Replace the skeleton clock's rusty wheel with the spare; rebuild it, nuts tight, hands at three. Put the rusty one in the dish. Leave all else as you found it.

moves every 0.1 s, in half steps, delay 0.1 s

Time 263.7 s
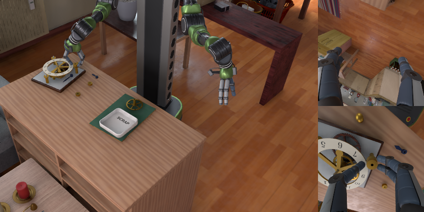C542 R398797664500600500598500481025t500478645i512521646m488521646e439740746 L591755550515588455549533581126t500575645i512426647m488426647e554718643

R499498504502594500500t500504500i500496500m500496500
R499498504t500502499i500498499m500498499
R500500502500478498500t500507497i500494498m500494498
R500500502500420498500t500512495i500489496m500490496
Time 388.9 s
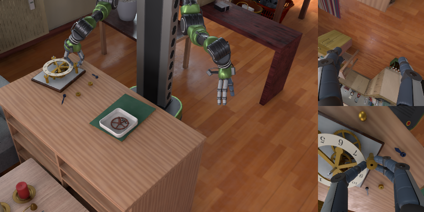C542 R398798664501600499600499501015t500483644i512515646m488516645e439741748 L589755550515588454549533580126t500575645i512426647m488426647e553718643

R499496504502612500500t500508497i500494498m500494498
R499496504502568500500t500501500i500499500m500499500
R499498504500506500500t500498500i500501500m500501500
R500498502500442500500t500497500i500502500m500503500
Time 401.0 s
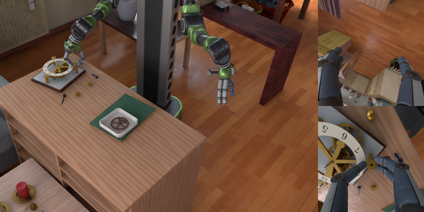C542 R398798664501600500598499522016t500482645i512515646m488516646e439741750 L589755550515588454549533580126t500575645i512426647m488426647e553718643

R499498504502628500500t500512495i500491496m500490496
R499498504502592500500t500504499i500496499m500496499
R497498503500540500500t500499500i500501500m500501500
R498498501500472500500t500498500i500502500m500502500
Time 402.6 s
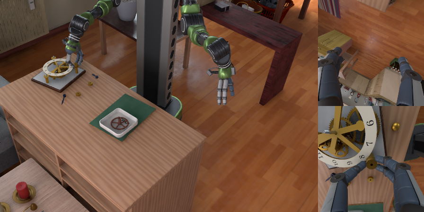C542 R398798663500600500561499579018t500481645i512517646m488517646e442741757 L589755550515588454549533580126t500575645i512426647m488426647e553718643

R499498504500624502500t500516494m500487495
R497498503500632502500
R499498504500636502500
R499496504500636502500m500487495
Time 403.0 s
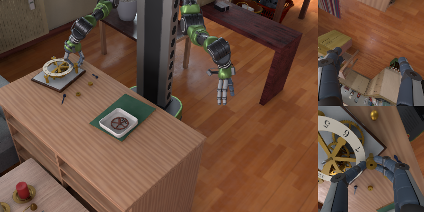C542 R398798664501600500598499520016t500482645i512515646m488516646e440741751 L589755550515588454549533580126t500575645i512426647m488426647e553718643

R499496504500634502500
R499496504502608500500t500508497i500495498m500493498
R499496504502562500500t500499500i500499500m500499500
R497498503502498500500t500498500i500501500m500501500
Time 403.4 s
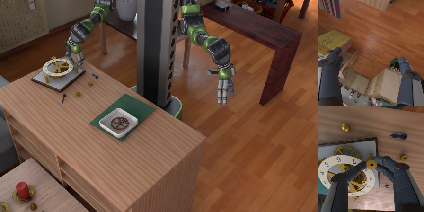C542 R398798664500600499583500444016t500482645i512515646m488517646e436739738 L589755550515588454549533580126t500575645i512426647m488426647e553718644

R497498503500436500500t500497500i500502500m500502500
R498498501500392498500t500497500i500503500m500503500
R500500502500372500500t500496500i500505499m500505499
R498500501500382500500i500506500m500505500
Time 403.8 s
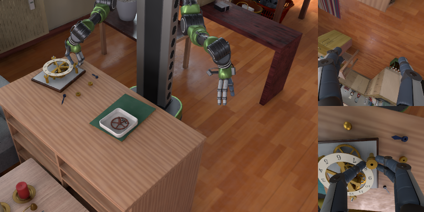C542 R398798664501600500593499465023t500479645i512519647m488519647e437740741 L589755550515588454549533580126t500575645i512426647m488426647e553718644

R498500501498412501500i500504500
R498498500498438501500t500499501
R500498500498452501500
R500498502498456500500t500499500
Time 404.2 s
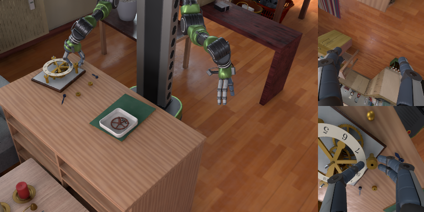C542 R398798664500600500597500524030t500476645i512523646m488523647e440741751 L589755550515588454549533580126t500575645i512426647m488426647e553718643

R501500502500456500500t500499500
R501500502500442500500t500505500i500496500m500495500
R501500502500416500500t500505500
R500500502498410500500t500505500i500496500m500495500
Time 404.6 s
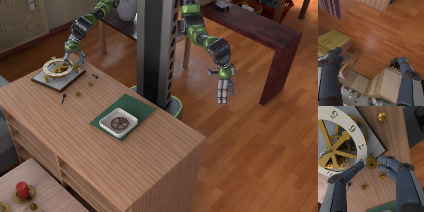C542 R398798663500600501585500552029t500476645i512523646m488523647e441741755 L589755550515588454549533580126t500575645i512426647m488426647e553718643

R498498501498438500500t500504500i500496500m500495500
Rt500501500i500499500m500499500
Rt500506498i500497499m500496499
Rt500512495i500493497m500491496
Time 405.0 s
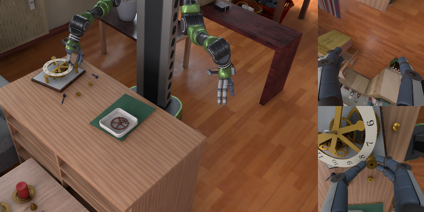C542 R398798663500600500558500582020t500481646i512518646m488518647e442741757 L589755550515588454549533580126t500575645i512426647m488426647e553718643

Rt500516493i500489496m500488495
hold
Rt500515494i500489497m500487496
Ri500490497
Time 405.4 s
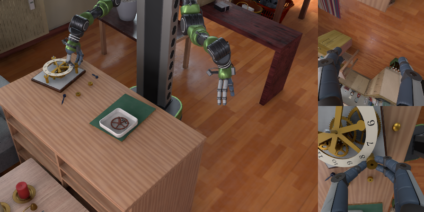C542 R398798663500600500558500582016t500483644i512516645m488517646e442741758 L589755550515588454549533580126t500575645i512426647m488426647e553718643

hold
Rt500511496i500494498m500490497
R501496504t500510497m500491497
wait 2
R501498504500542500500t500513495m500490496
R499498504500584500500t500515494i500492497m500488495
